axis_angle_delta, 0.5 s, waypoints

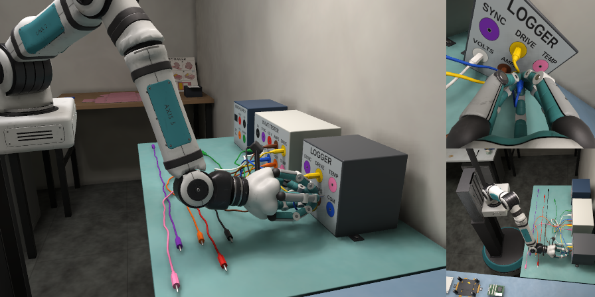R 626 -422 76, 98 -10 -19, -16 -94 -31, 8, tips 0 -11 147, 11 -3 147, 7 10 147, -7 11 147, -12 -3 147. Base. Camera 217 -1003 393, 33 90 -29, 94 -35 -1

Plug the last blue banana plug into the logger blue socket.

position: -0.2 -1.4 -1.5; rotation: 0.50 -0.05 0.86 0.1; gripper: 0.0; thumb: 0.0 0.8 -0.4; index: -1.0 0.3 -0.6; middle: -0.5 -0.8 -0.5; ring: 0.5 -0.8 -0.5; little: 1.0 0.3 -0.6
base: 0.0 0.0 0.0
